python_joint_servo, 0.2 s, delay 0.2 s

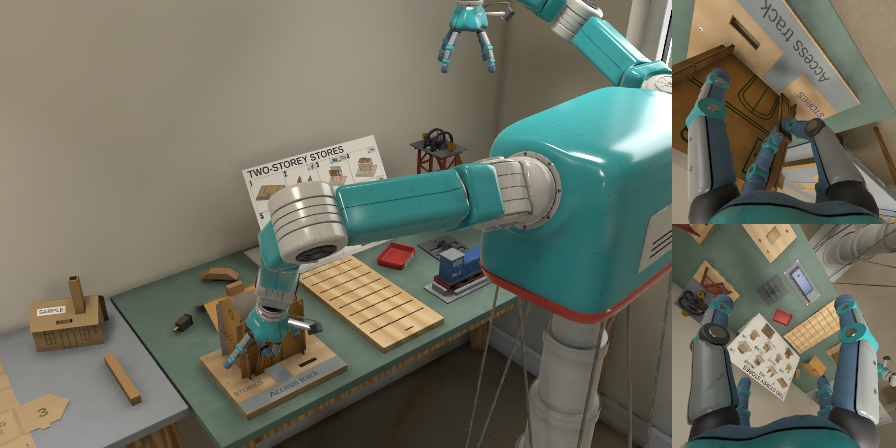R joints 105 46 -57 81 109 -116 -24, 445 -150 539, 0 0 -100, 0 100 0, 126, tips 0 -73 123, 72 0 123, 0 72 123, -72 0 123. L joints 57 93 -100 108 -116 26 -140, 385 503 102, 35 -3 -93, -93 10 -36, 0, tips 0 5 123, 75 0 122, 0 -6 122, -80 0 120. Torso joints 538. Base. Camera -500 1062 931, 67 -57 -47, -66 -75 -2
right.servo_j([1.830, 0.798, -0.996, 1.422, 1.901, -2.016, -0.426])
right.gripper.move(0.126)
right.move_thumb(0.000, -0.073, 0.123)
right.move_index(0.072, 0.000, 0.123)
right.move_middle(0.000, 0.072, 0.123)
right.move_ring(-0.072, 0.000, 0.123)
left.servo_j([1.002, 1.621, -1.754, 1.888, -2.019, 0.446, -2.448])
left.gripper.move(0.000)
left.move_thumb(0.000, 0.005, 0.123)
left.move_index(0.075, 0.000, 0.122)
left.move_middle(0.000, -0.006, 0.122)
left.move_ring(-0.080, 0.000, 0.120)
torso.move(0.538)
base.move(0.000, 0.000, 0.000)

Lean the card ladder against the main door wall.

right.servo_j([1.831, 0.798, -0.996, 1.420, 1.901, -2.017, -0.426])
left.servo_j([0.985, 1.634, -1.750, 1.902, -2.058, 0.431, -2.421])
left.move_thumb(0.000, -0.002, 0.118)
left.move_index(0.076, 0.000, 0.122)
left.move_middle(0.000, 0.006, 0.116)
left.move_ring(-0.084, 0.000, 0.117)
